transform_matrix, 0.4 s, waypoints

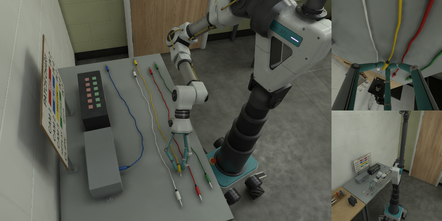R 427 38 26, 36 61 -71, -87 50 -1, 7, tips 0 -15 199, 5 6 197, -4 6 197. Base. Camera 736 369 920, -35 -53 -77, -86 51 4
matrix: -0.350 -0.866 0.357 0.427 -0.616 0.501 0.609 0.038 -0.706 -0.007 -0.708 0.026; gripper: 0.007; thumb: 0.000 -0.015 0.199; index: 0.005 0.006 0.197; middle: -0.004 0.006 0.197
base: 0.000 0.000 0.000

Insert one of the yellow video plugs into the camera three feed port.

matrix: -0.573 -0.653 0.495 0.449 -0.496 0.758 0.424 0.017 -0.652 -0.003 -0.758 0.067; gripper: 0.034; thumb: 0.000 0.016 0.186; index: -0.023 -0.013 0.181; middle: 0.026 -0.015 0.179
